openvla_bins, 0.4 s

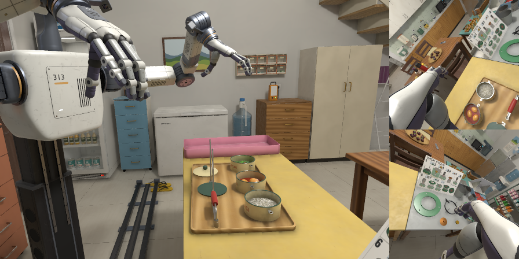R -136 -64 415, 4 97 23, 90 7 -44, 96, tips 15 -12 123, 21 106 124, 4 106 125, -13 107 122, -28 104 102. L 107 -184 871, 4 97 23, -90 -7 44, 96, tips 15 36 107, 21 -130 107, 4 -130 108, -13 -130 105, -30 -122 87. Base. Camera 503, -4 -97 -23

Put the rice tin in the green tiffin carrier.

128 128 128 128 128 128 255 128 128 128 128 128 128 128 128 128 128 128 128 128 128 128 147 187 125 128 104 127 255 128 128 128 128 128 128 128 128 128 128 128 128 128 127 127 128 128 128
